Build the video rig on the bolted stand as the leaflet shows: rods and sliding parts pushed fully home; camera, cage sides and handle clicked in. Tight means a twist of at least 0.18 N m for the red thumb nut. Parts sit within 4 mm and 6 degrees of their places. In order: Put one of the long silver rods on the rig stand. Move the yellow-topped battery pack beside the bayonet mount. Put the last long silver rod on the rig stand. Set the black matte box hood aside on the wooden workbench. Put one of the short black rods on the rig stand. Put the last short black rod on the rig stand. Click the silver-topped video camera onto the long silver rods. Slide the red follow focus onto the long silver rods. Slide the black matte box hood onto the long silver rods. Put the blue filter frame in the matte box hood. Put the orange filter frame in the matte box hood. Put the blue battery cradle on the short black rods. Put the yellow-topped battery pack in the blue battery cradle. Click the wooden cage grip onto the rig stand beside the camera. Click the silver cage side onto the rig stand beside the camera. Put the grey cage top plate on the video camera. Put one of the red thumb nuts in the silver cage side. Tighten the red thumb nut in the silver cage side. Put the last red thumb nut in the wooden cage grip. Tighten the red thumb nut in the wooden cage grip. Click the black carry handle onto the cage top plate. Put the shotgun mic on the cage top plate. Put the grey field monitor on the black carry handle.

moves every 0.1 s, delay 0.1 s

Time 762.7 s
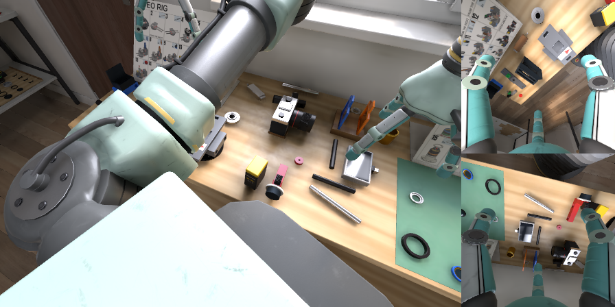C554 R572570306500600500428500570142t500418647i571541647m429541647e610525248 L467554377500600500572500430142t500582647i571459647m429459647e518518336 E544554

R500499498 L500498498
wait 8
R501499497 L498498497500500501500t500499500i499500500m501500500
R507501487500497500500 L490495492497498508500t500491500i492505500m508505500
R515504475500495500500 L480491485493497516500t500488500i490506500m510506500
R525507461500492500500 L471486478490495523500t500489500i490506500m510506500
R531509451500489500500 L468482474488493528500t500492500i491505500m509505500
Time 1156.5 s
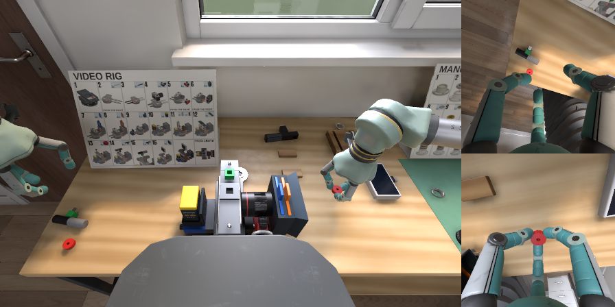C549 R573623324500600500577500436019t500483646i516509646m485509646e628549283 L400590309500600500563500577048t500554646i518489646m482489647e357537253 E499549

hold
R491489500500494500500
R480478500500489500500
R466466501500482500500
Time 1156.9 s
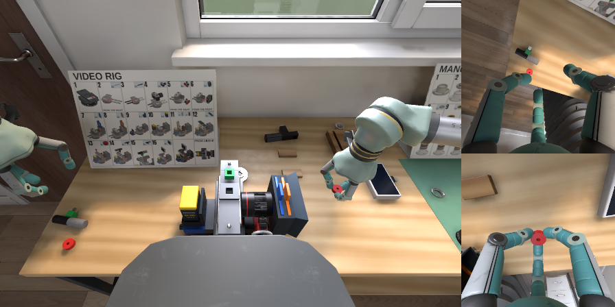C549 R571621324500600499579500439019t500483646i516509646m485509646e628548284 L399590309499600500563500577048t500554646i518489646m482489647e357537253 E499549

R458458501500478500500
R454454501500475500500
R453452501500474500500
R453452501500474501500
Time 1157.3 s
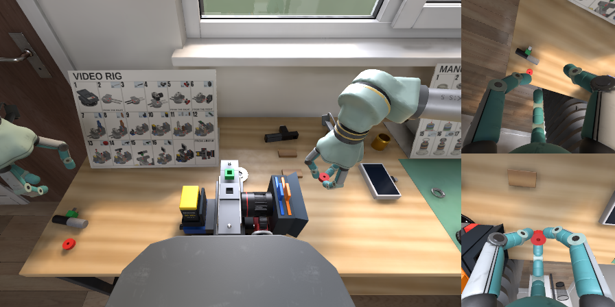C549 R557607324500600500592500462019t500483646i516509646m485509646e621541292 L400590309500600500563500577048t500554646i518489646m482489647e357537253 E499549

R453453500500474501500
R451456501500474501500
R448461501500474500500
R442472501500473500500
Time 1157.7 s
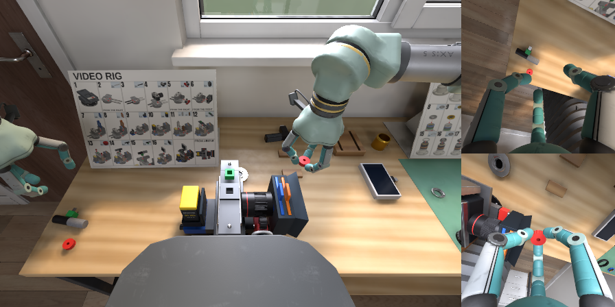C549 R540591325500600500600500493019t500483646i516509646m485509646e608530302 L400590309499600500563500577048t500554646i518489646m482489647e357537253 E499549

R438483501500473500500
R435493501500473501500
R435497502501474501500i482491490m517489490
R436500501500475501500
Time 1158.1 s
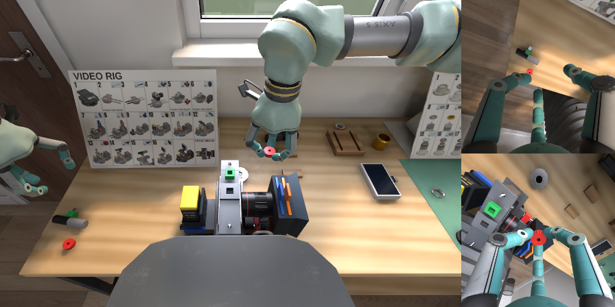C549 R518586326500600500597500526019t500483646i516509646m485509646e589523311 L400590309500600500563500577048t500554646i518489646m482489647e357537253 E499549

R441502501500477500500
R458510500500483500500
R477517500501491501500
R492515500
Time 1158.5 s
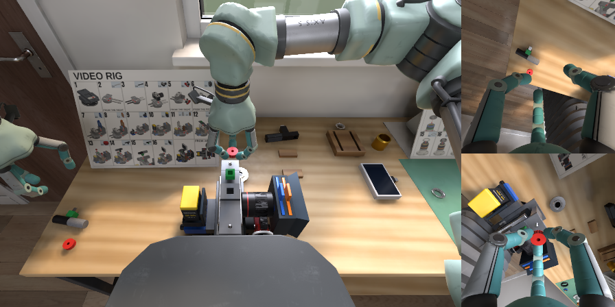C549 R499588326501600500587499549019t500483646i516509646m484509646e569523317 L400590309500600500563500577048t500554646i518489646m482489647e358537253 E499549

R499507499501499501500
hold
R501499498
L500499499
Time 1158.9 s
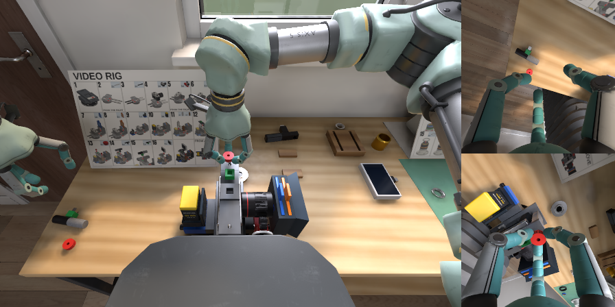C549 R498591327500600500586500551019t500483646i516509646m484509646e567525318 L400590309499600500563500577048t500554646i518489646m482489647e357537253 E499549

hold
hold
hold
hold
hold
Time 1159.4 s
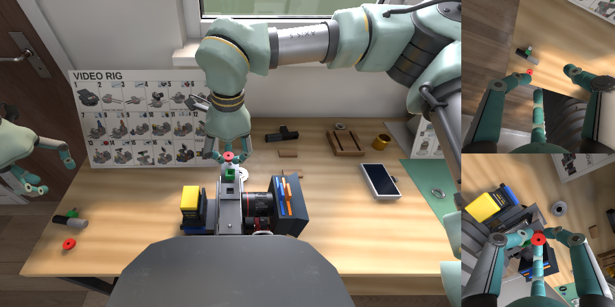C549 R498591327500600501586500551019t500483646i516509646m484509646e567525318 L400590309500600500563500577048t500554646i518489646m482489647e357537253 E499549

R502499499
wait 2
R503502498
R503505497
R504507496
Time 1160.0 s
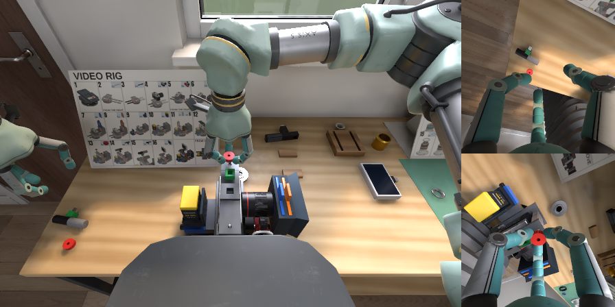C549 R498591327500600501586500551019t500483646i516509646m484509646e568525318 L400590309500600500563500577048t500554646i518489646m482489647e358537253 E499549

R503506497
R502506498
R501506499
hold
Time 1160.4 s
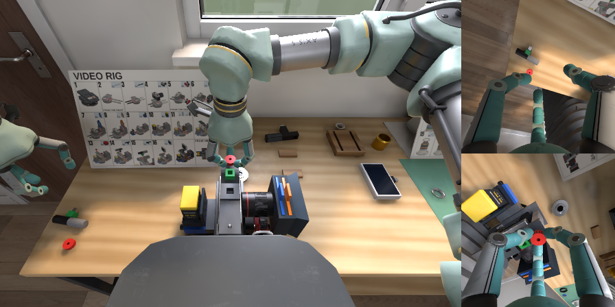C549 R499594326500600501586500551019t500483646i516509646m484509646e568527319 L400590309500600500563500577048t500554646i518489646m482489647e358537253 E499549

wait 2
Rt500507497i491495495m509495495
Rt500501500i499500500m501500500
Rt500499500i501501500m499501500
Rt500497500i502501500m498501500
Ri502501500m498501500
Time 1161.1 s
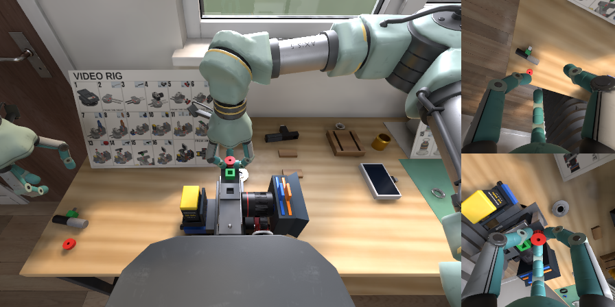C549 R499595326500600501586500551022t500481646i517510646m483509646e568528319 L400590309500600500563500577048t500554646i518489646m482489647e358537253 E499549

Rm498501500
hold
Rt500499500i501501500m498501500
R501497499t500498500
R501494499i501501500
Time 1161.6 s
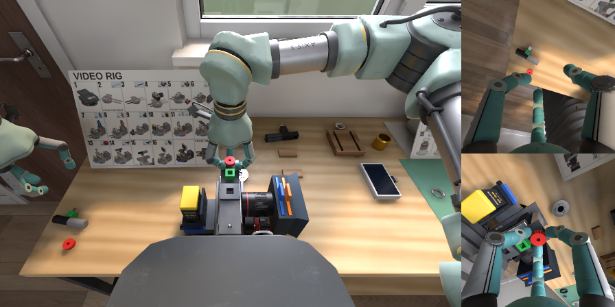C549 R499595326500600500586500551028t500478646i519511646m481511646e568528319 L400590309500600500563500577048t500554646i518489646m482489647e358537253 E499549

R501489499
R502484499
R502484499499500500500
R501489499
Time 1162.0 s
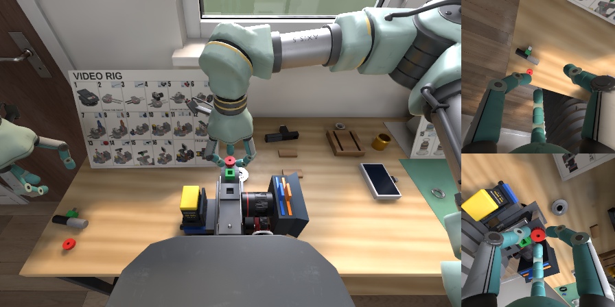C549 R499592326500600501586500551030t500477646i520512646m480511646e569526318 L400590309500600500563500577048t500554646i518489646m482489647e358537253 E499549

hold
Rm500501500
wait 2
Rt500507500i493496500m507496500
Rt500501500i498499499m501499499
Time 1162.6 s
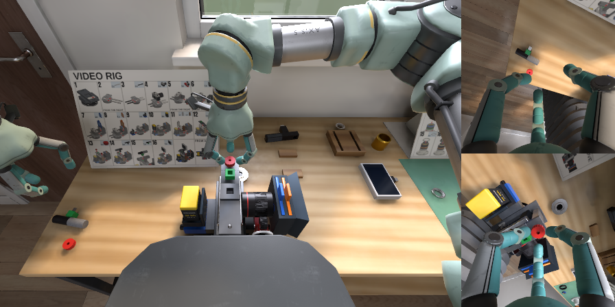C549 R499590326500600499586500551030t500477646i520512646m480512646e568524318 L400590309500600500563500577048t500554646i518489646m482489647e358537253 E499549

Rt500505498i492495497m508495497
Rt500504500i496498500m504498500
Rt500503501i498499501m502499501
Rt500502502i499499502m501499502
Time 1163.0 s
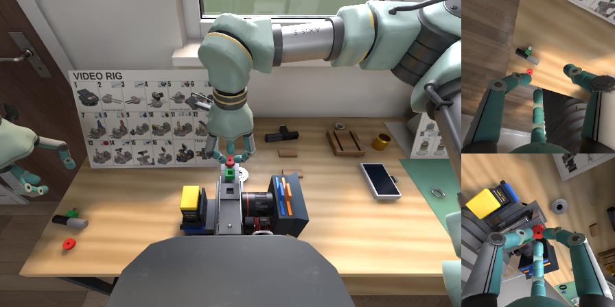C549 R499590326500600499586500551017t500482645i514508645m486508645e568524318 L400590309500600500563500577048t500554646i518489646m482489647e358537253 E499549

Rt500503501i498499501m502498501
Rt500505498i493496497m507496497
Rt500502500i498499500m502499500
Rt500501500
